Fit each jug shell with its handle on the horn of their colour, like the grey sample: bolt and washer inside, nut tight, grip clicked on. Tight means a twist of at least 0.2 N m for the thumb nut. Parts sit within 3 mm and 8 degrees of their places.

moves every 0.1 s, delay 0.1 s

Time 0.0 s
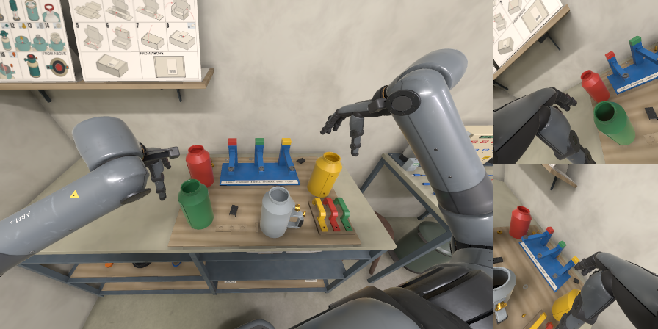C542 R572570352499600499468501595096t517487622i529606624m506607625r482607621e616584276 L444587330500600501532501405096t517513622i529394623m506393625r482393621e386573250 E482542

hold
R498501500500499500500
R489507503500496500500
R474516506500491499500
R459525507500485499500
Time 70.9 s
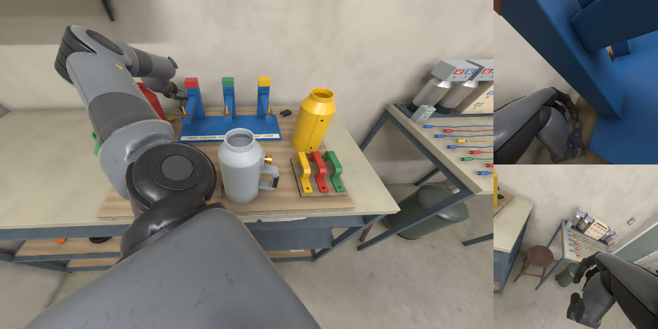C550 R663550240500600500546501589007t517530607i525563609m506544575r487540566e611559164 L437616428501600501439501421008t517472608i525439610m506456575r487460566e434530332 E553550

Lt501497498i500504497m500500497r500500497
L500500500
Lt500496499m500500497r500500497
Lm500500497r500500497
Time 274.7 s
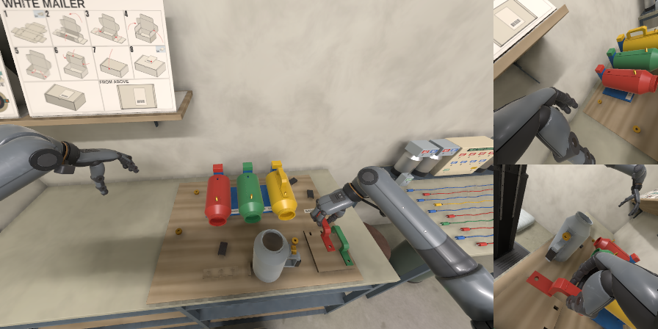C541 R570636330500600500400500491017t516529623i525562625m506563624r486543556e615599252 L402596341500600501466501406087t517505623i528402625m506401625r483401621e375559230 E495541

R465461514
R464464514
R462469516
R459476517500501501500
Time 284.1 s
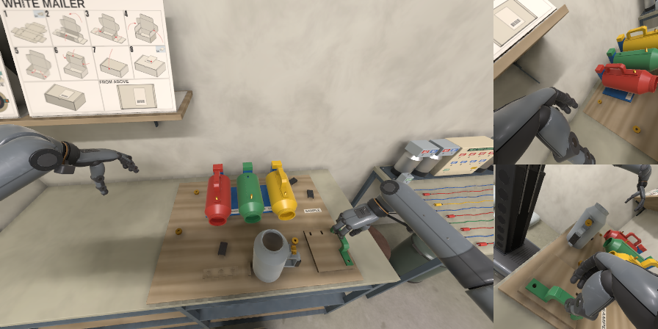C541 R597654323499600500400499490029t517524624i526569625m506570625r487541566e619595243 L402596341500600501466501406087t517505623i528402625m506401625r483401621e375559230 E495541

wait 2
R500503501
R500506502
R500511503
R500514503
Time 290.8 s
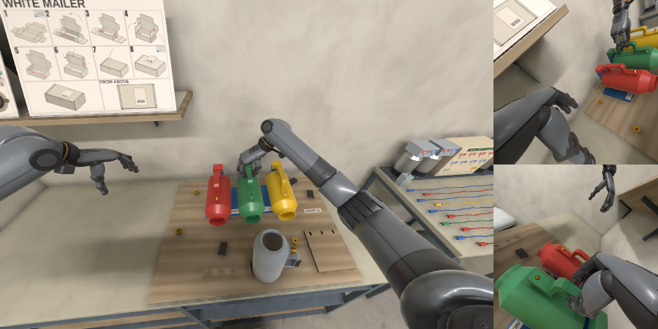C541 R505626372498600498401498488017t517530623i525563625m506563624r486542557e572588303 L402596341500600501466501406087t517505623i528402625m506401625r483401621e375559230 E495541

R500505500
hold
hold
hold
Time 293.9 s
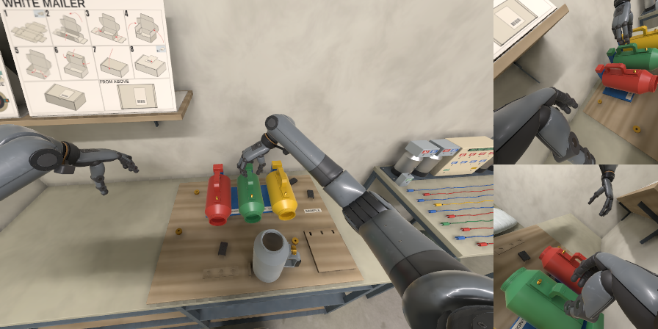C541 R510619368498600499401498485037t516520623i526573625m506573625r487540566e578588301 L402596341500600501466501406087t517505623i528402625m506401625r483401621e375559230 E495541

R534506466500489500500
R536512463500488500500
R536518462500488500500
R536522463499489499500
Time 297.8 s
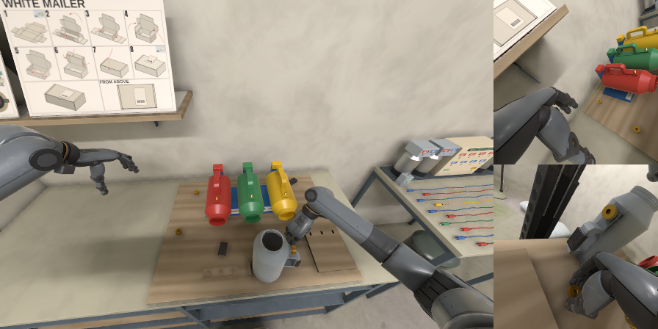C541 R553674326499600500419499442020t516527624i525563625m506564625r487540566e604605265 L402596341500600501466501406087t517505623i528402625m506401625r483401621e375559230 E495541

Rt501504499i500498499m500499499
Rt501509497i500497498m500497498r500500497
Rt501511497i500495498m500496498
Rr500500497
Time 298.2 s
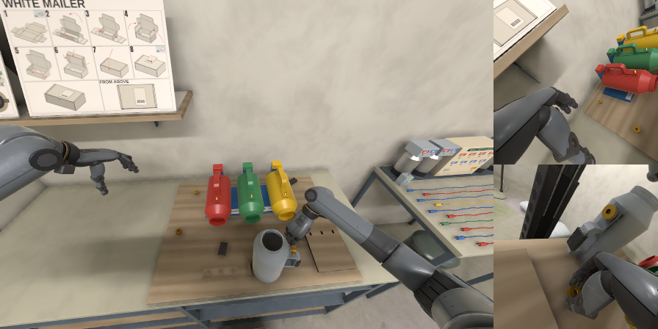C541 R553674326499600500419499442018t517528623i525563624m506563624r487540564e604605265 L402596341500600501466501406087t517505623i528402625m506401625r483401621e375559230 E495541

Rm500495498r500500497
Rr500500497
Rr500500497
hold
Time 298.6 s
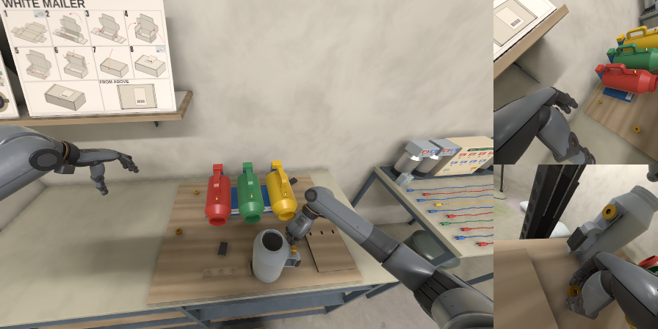C541 R553674326499600500419499442018t517528623i525563624m506563624r487540560e604605265 L402596341500600501466501406087t517505623i528402625m506401625r483401621e375559230 E495541

Rt500509498r500501497
R500497500
R500492500
R500484500r500501498
R500476499
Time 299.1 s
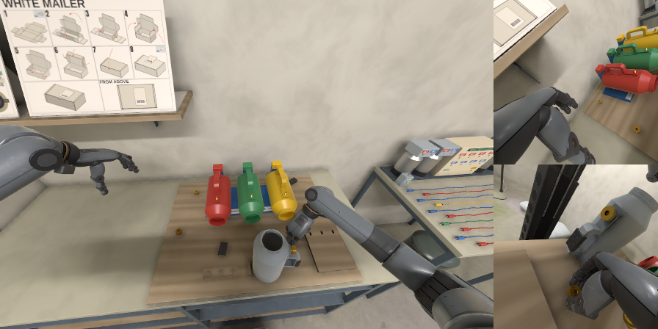C541 R553671326499600500419499441018t516528623i525563624m506563624r487541558e605604265 L402596341500600501466501406087t517505623i528402625m506401625r483401621e375559230 E495541

R500470500
R499466502500499500500
R498462506500497500500
R496458510500495500500
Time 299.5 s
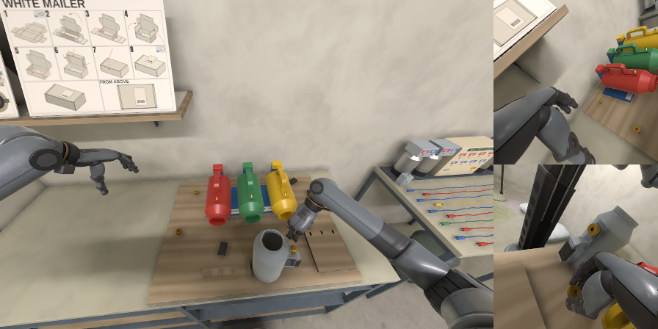C541 R553658327499600500420500441018t516528623i525563624m506563624r487542556e608600266 L402596341500600501466501406087t517505623i528402625m506401625r483401621e375559230 E495541

R495455517499493500500
R492454524499490500500e495478535
R489457531500487500500e493466545
R488462537500484500500e486459551
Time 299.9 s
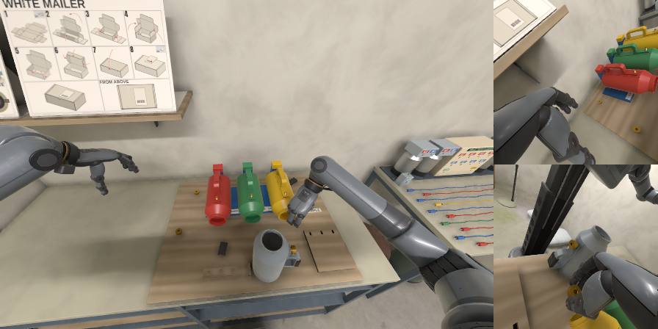C541 R550639335499600500428499431018t516528623i525563624m506563624r487542556e606591280 L402596341500600502466501406087t517505623i528402625m506401625r483401621e375559230 E495541

R487468540499483500500e477459551
R487474541500483500500e470460547
R489483535501485500500e470467537
R492493525501489500500e475477525
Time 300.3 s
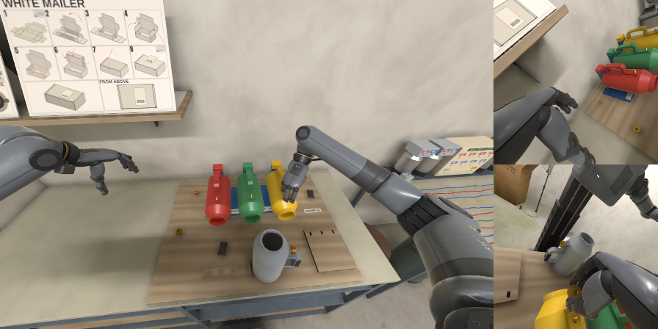C541 R544626352499600499447499415018t516528623i525563624m506563624r487542556e595574299 L402596341500600501466501406087t517505623i528402625m506401625r483401621e375559230 E495541

R496501514500494500500e483488514
R499505506e492496505
R500505501
R500503500501500500500
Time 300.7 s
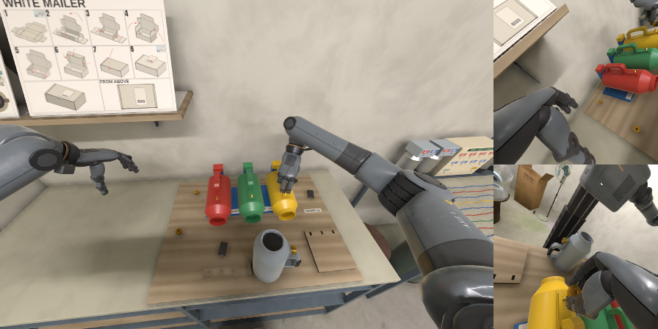C541 R543627357499600499454499411018t516528623i525563624m506563624r487542556e590571303 L402596341500600502466501406087t517505623i528402625m506401625r483401621e375559230 E495541

hold
hold
hold
R500501500
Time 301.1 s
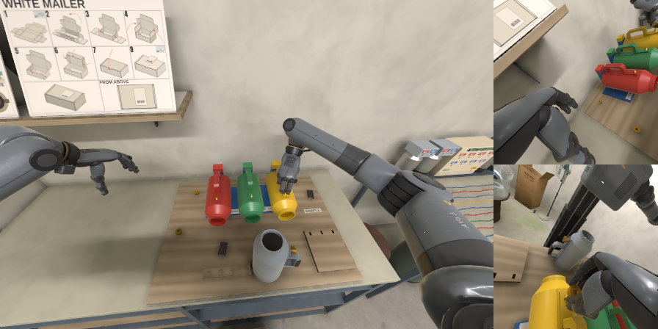C541 R542628357499600500454499411018t516528623i525563624m506563624r487542556e590572303 L402596341500600501466501406087t517505623i528402625m506401625r483401621e375559230 E495541

R501502500
R501503500
R501503500
R500503500
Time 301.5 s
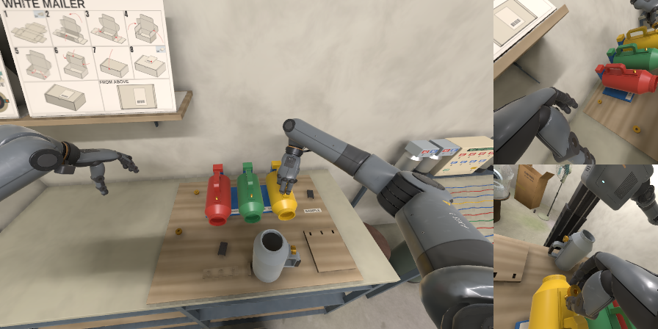C541 R543629357499600500454499411018t516528623i525563624m506563624r487542556e590572303 L402596341500600501466501406087t517505623i528402625m506401625r483401621e375559230 E495541

R499503500
R499502499
R499502499
R500503500
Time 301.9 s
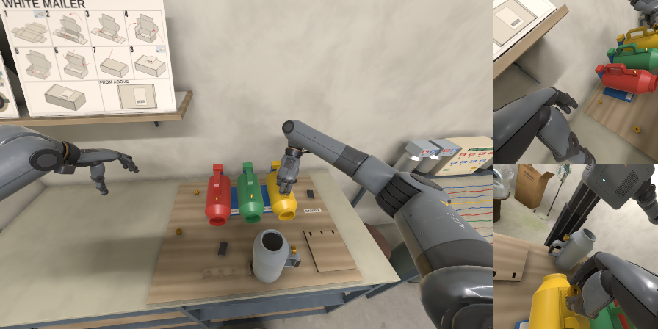C541 R542630357499600500454499411018t516528623i525563624m506563624r487542556e589573303 L402596341500600501466501406087t517505623i528402625m506401625r483401621e375559230 E495541

R500504500
R501504500
R501504500
hold
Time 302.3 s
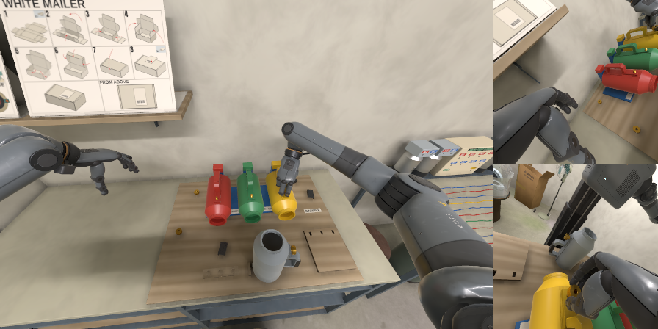C541 R543632357499600500454499411018t516528623i525563624m506563624r487542556e589573303 L402596341500600501466501406087t517505623i528402625m506401625r483401621e375559230 E495541

hold
hold
R500500499500510500500t503519495i499491498m500491497r500500501
R500500499500523500500t504530489i499485495m500486494
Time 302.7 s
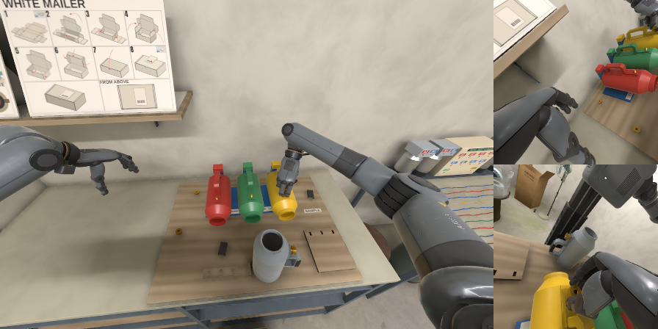C541 R543632357499600500449500414018t516529623i525562624m506563624r487542556e590574302 L402596341500600501466501406087t517505623i528402625m506401625r483401621e375559230 E495541

R500500499500538501500t505534486i499483494m500484493
R500500499500548501500t505532487e538502473
R501500499500553501500t505528489i499485495m500485494r500501499
R500500499500555500500t504525491i499487496m500487495
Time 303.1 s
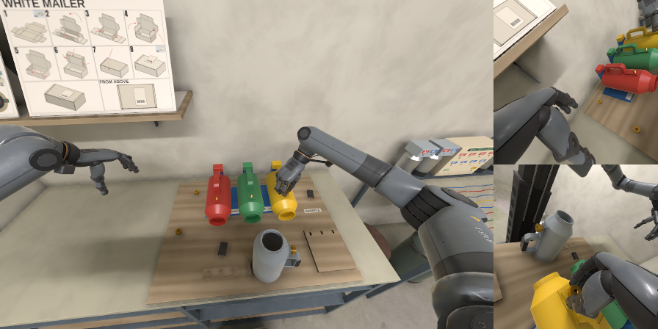C541 R542632357499600500407499463016t516530623i525562625m506563624r486542557e604574292 L402596341500600501466501406087t517505623i528402625m506401625r483401621e375559230 E495541

R500500499500555500500t504521493i499489496m500489495
R500500499500553501500t503514496i499492498m500492497e530487468
R500500499500543501500t501505499i500497499m500497499
R500500499500529501500t499500500i500501500m500501500
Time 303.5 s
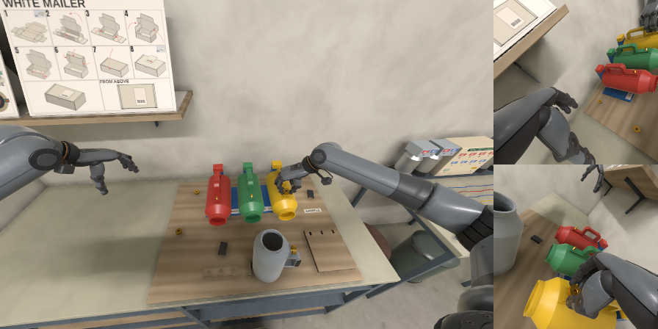C541 R542632357500600499407500535018t516529623i525563625m506563625r486543556e617570279 L402596341500600501466501406087t517505623i528402625m506401625r483401621e375559230 E495541

R500501499500506501500t500499500i500501500m500501500
R501501500500483500500t500499500i500502500m500501500
R501501501501464499500t501498500i500502500m500502500
R501500501501452500500t500496500i500505500m500504500r500499502
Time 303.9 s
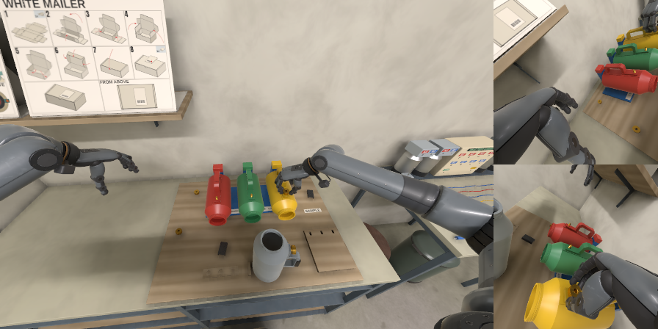C541 R543632357500600500402500519022t516527623i525566625m506566625r486543556e615572282 L402596341500600502466501406087t517505623i528402625m506401625r483401621e375559230 E495541

R500500500500446500500t501497500r500498506
R500499500500445500500r500497506
R500499501500445499500t501500500r500498506
R500499501500447499500t500504500i500495499m500496499r500499506e458495533
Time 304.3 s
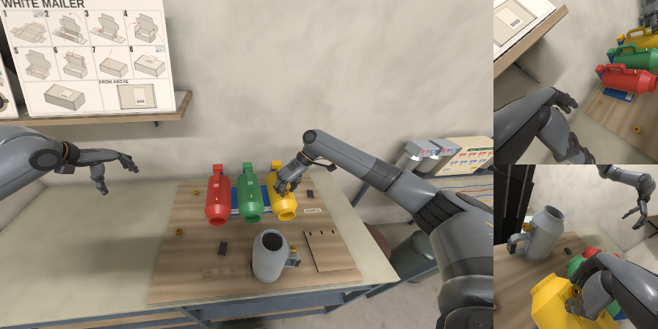C541 R542632357498600500418499443029t517524623i526570625m506569625r487540563e600575296 L402596341500600501466501406087t517505623i528402625m506401625r483401621e375559230 E495541

R500500500500457499500t500505500i499493499m500494499r500500504
R500500500500471499500t500505500
R501500500500494499500t500504499i500499500m500499500
R501500500500517499500t502524492i499491497m500491496r500500498
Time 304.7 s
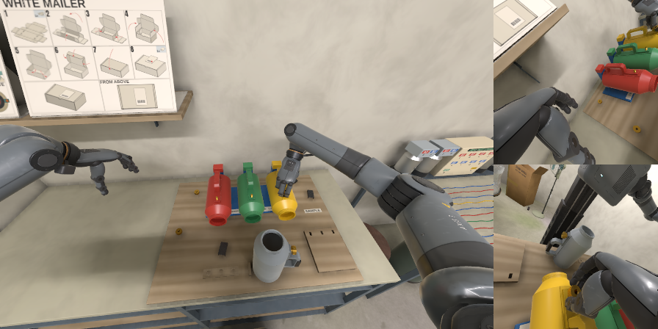C541 R542632357498600499448498414020t517527624i525564624m506565624r487540567e591573302 L402596341500600501466501406087t517505623i528402625m506401625r483401621e375559230 E495541

R501500499500536499500t505541480i499482493m500482491r500500497
R500500499500548500500t507544475i498478490m500477488e538501473
R500500499500554500500t507542477i498478491m500476488r500500497
R500499499500555500500t506539479i498480491r500500497
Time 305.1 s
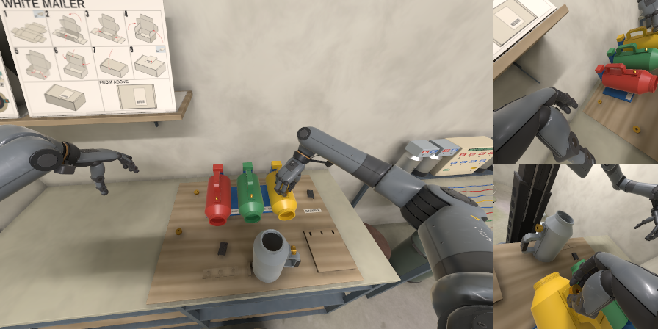C541 R542632357499600499407499463014t517533622i525561623m506565624r487540563e604574292 L402596341500600501466501406087t517505623i528402625m506401625r483401621e375559230 E495541

R500499500500555500500t505536482i499482493m500478489
R500500500500553500500t504527489i499488496m500485494e531486467
R500500500501543501500t502510497i500496499m500495498r500500501
R500500499501529501500t501500500i500501500m500501500
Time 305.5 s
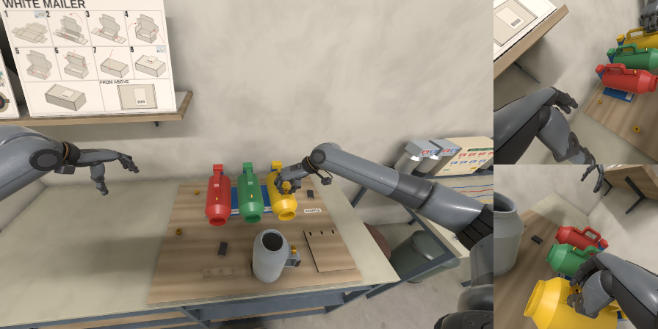C541 R542632357499600499406500535016t516532623i525562624m506566624r487540561e617570279 L402596341500600501466501406087t517505623i528402625m506401625r483401621e375559230 E495541

R501500500500506500500t500499500i500501500
R501500501500483500500t500499500i500501500m500501500
R501500502501464500500t500498500i500502500m500501500
R501500501501452500500t500497500i500503500m500503500
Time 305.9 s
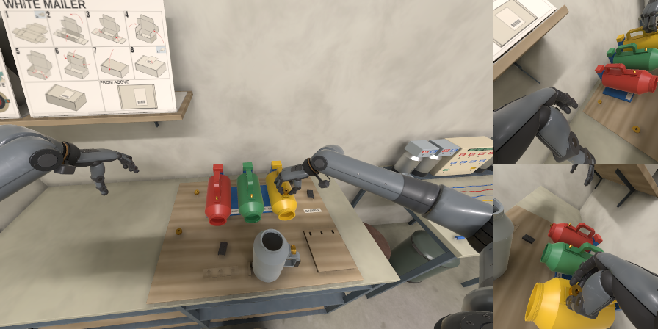C541 R543632357499600500402499519021t516529623i525564624m506568625r487540562e615571282 L402596341500600502466501406087t517505623i528402625m506401625r483401621e375559230 E495541

R500500501500446500500t500498499
R499499501500444500500i500501499m500500499
R499499500500444500500m500498500
R499499500500446499500t500500501i500500501r500500505e458496533
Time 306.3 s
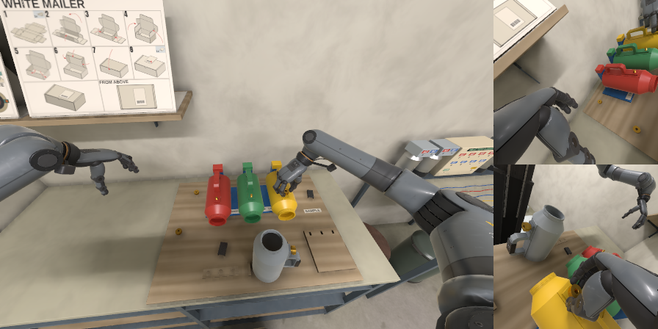C541 R542632357498600500418499443024t516527622i525566623m506569624r487540562e600574296 L402596341500600501466501406087t517505623i528402625m506401625r483401621e375559230 E495541

R500500500500456499500t500501501m500496500
R500499500500471499500t500497501i500498501m500495500
R500499499500494499500i500496500m500495500
R501500499500516500500t501505499i500498499m500499499r500500499
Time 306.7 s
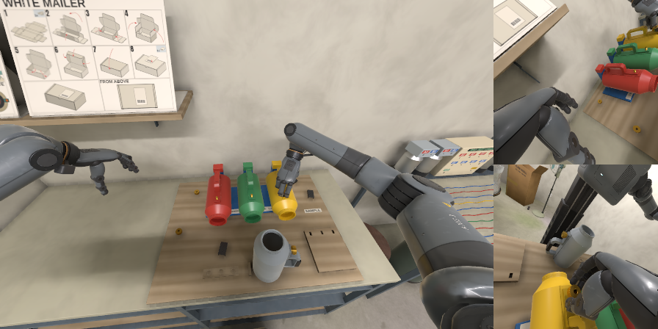C541 R542632357499600500448499415023t516525623i525565625m506564624r487540567e591573302 L402596341500600501466501406087t517505623i528402625m506401625r483401621e376559230 E495541

R501500499500536500500t503524493i499490497m500492496r500500497
R501500499500548500500t505541482i498481492m500483491e537501474
R501500499500554500500t508549471i498474488m500476487r500500497
R500499499500555501500t508546473r500500497
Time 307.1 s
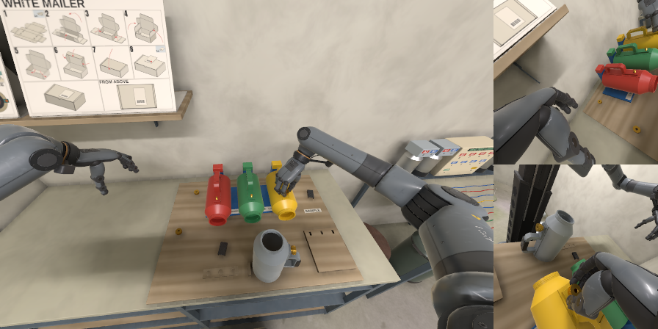C541 R542632357500600500407500463016t516531622i525563624m506564623r487540564e604574292 L402596341500600501466501406087t517505623i528402625m506401625r483401621e375559230 E495541

R499499499500555501500t508545474r500500497e536490465
R500499499500553500500t508541478i498476490m500477489r500500497
R500499499500543501500t507537482i498480492m500481491r500500497
R499499499500531501500t507531486i499484494m500484493
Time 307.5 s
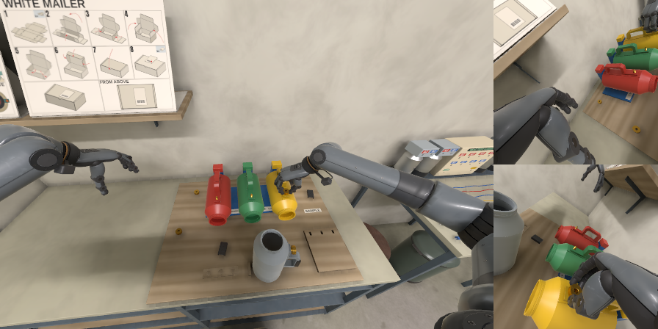C541 R543632357500600499406500535016t514531622i525563624m506564624r487540560e617569279 L402596341500600501466501406087t517505623i528402625m506401625r483401621e375559230 E495541

R500499499500516501500t506525491i499487496m500488495r500501497
Rt506520493i499489497m500490496
R500499500501501500500t505518495i499490497m500491497
Rt504516495r500501499
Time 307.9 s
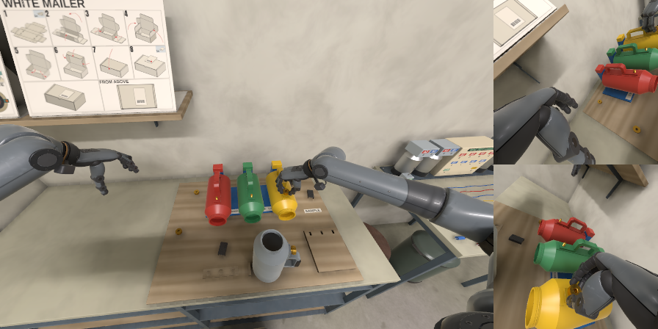C541 R542632357499600500413499548017t517530623i525564624m506564624r487541557e619568277 L402596341500600501466501406087t517505623i528402625m506401625r483401621e375559230 E495541

Rt503518494m500490496
R500500499t502519494i499489496r500502499
Rt503523492i499487495m500488495
Rt503526490i499485495m500487495
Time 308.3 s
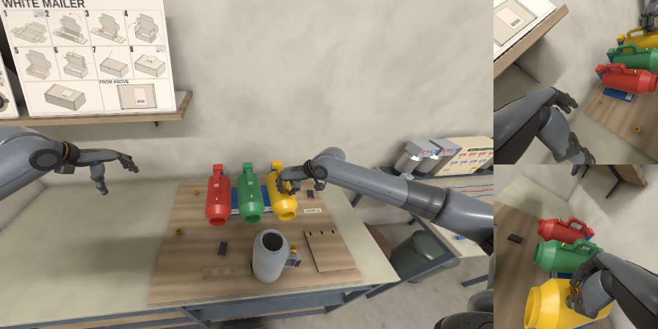C541 R542632357499600500413499549017t517530623i525563624m506563624r486543556e619568277 L402596341500600501466501406087t517505623i528402625m506401625r483401621e375559230 E495541

R500499498t504528489i499485495m500486494
Rt504529488
Rt504528489
Rt504527489m500487494
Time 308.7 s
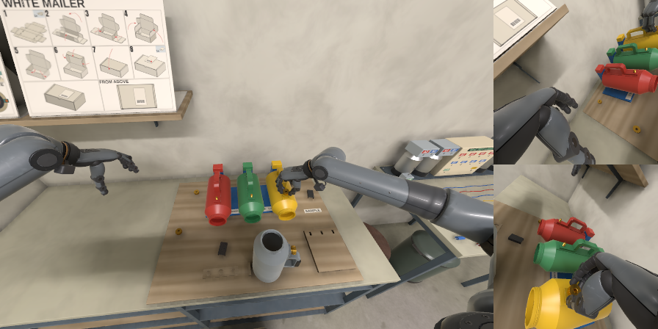C541 R542632357499600500413499549016t517530623i525563624m506563624r486543556e619568277 L402596341500600501466501406087t517505623i528402625m506401625r483401621e375559230 E495541

Rt504525491i499486495m500488495
R500500499t502513496i499493498m500494498
R501500500t500501500i500499500m500499500
R501501500499490499500t500499500i500501500m500501500
R502501500499473499500t500499500i500502500m500501500
R501501501500459500500t500499500i500502500m500502500
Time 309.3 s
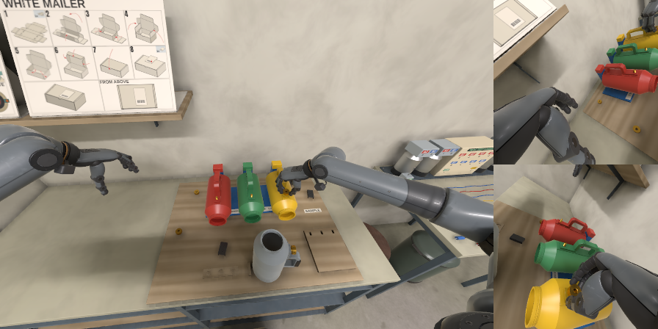C541 R543632357500600499408500539020t517528623i525565625m506565624r486543556e617569280 L402596341500600502466502406087t517505623i528402625m506401625r483401621e375559230 E495541

R500500501500451500500t500498500i500502500m500502500
R500499501500447500500t500497500i500502500m500503500
R500499501500446500500i500501500
R500499500501446500500t500503500i500496500m500497500r500497511e460500535
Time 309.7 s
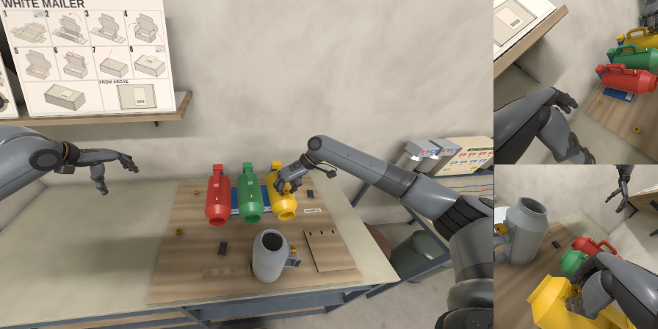C541 R543632357499600499406499467025t517526623i525568625m506568624r486543556e603574293 L402596341500600501466501406087t517505623i528402625m506401625r483401621e375559230 E495541

R500500500501446499500t500505500
R500499501500454499500i500496500m500496500
R500500501500482499500t500501500i500499500m500501500
R500500500500513499500t502521493i499490497m500491496r500500498
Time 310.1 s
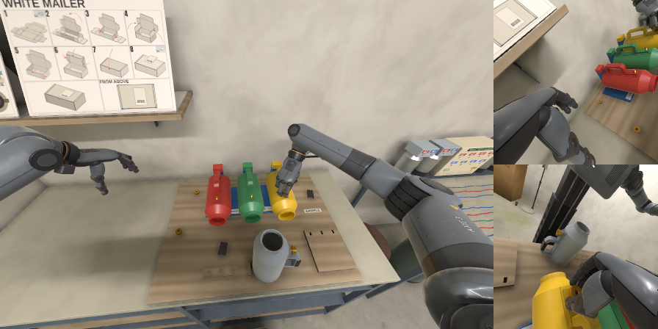C541 R542632357498600499448498414020t517528624i525563625m506566625r487540567e591573302 L402596341500600501466501406087t517505623i528402625m506401625r483401621e375559230 E495541

R502500499500537499500t504536484i499482493m500482492r500500497e529500482
R502500499500550499500t503530487i499486494m500484493
R501500499500554500500t503528488r500500497
R500499500501555500500t504529487i499487495m500483492r500500497
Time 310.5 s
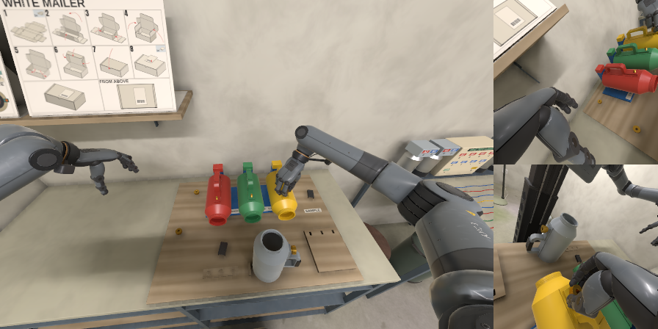C541 R542632357500600499411499455015t516532622i525561624m506566624r487540564e605573292 L402596341500600501466501406087t517505623i528402625m506401625r483401621e375559230 E495541

R500500500501555500500t505531486i499486495m500482492r500500497e536488465
R500500500500553500500t503523491i499490496m500487494
R501499499500542501500t501507498i500497499m500496499r500500501
R501500499501527501500t500499500i500501500m500501500r500500502
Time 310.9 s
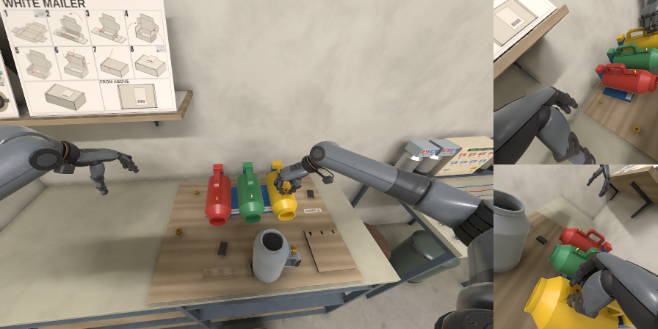C541 R543632357500600499405500531015t517532623i525561624m506566624r487540561e617568280 L402596341500600501466501406087t517505623i528402625m506401625r483401621e375559230 E495541

R501500500501503500500t500498500i500501500m500501500
R501500501500482500500t500498500i500501500m500501500
R501500502500464500500t500498500i500502500m500502500
R500500501501453500500t500498500i500502500m500502500
